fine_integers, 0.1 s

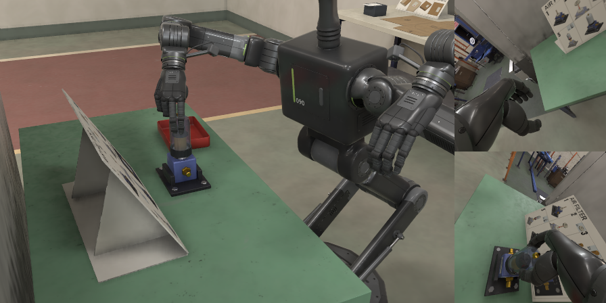R 498 -69 165, 0 0 -100, 59 81 0, 48, tips 17 17 124, 23 80 126, 7 80 125, -10 43 56, -22 42 50. L 349 458 242, 0 0 -100, -100 0 0, 52, tips 15 -13 124, 21 -80 125, 4 -80 125, -12 -81 122, -28 -83 109. Base. Camera 1033 918 652, -51 -73 -45, -82 57 0
49765,-6871,16542,-9775,-29856,-55,4801,1672,1670,12446,2303,7982,12572,706,7961,12501,-1017,4271,5573,-2180,4197,5041,34942,45787,24177,22193,-22198,10,5183,1487,-1344,12423,2095,-8030,12539,415,-8024,12517,-1241,-8117,12161,-2755,-8299,10932,0,0,0

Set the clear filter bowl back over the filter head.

49871,-6977,16359,-14607,-27790,18,3262,1475,3171,12144,2181,7250,12509,701,7193,12335,-1030,4294,5540,-2132,4169,5108,34964,45773,24194,22203,-22206,-16,5221,1539,-1304,12420,2091,-8050,12540,412,-7980,12539,-1244,-8041,12160,-2755,-8304,10929,6,-5,-2
